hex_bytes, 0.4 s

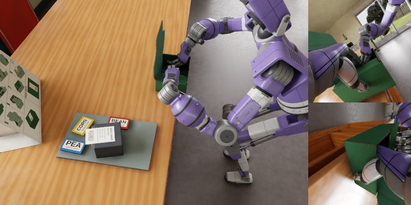R 115 966 1199, -71 68 20, -3 25 -97, 3, tips 18 35 125, 21 55 125, 4 51 124, -12 47 121. L 115 906 998, 8 82 57, -11 57 -81, 68, tips 15 -4 124, 21 -87 125, 4 -87 125, -12 -88 122. Base. Camera 1737, 1 73 68, 100 -2 0

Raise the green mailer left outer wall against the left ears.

800800800800800800FFF7F27FE7F58017FF7F480080080080080080080080080080080080077E7FA7EA7FB800800800800800800800800800800800800
